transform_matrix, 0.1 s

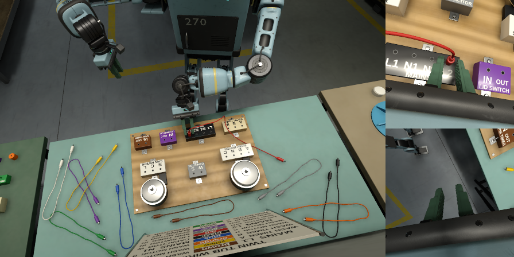R 380 -339 237, 0 15 -99, 100 1 0, 23. L 528 -42 49, 63 18 -76, 28 -96 0, 21. Base. Camera 975 69 916, -47 -10 -88, -12 99 -5
right matrix: -0.012 1.000 -0.004 0.380 0.988 0.013 0.151 -0.339 0.151 -0.002 -0.988 0.237; gripper: 0.023
left matrix: 0.725 0.280 0.629 0.528 0.214 -0.960 0.180 -0.042 0.654 0.004 -0.756 0.049; gripper: 0.021
base: 0.000 0.000 0.000

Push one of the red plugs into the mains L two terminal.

right matrix: -0.013 1.000 -0.002 0.379 0.988 0.013 0.151 -0.339 0.151 0.000 -0.988 0.238
left matrix: 0.724 0.280 0.631 0.528 0.214 -0.960 0.180 -0.042 0.656 0.005 -0.755 0.051; gripper: 0.027
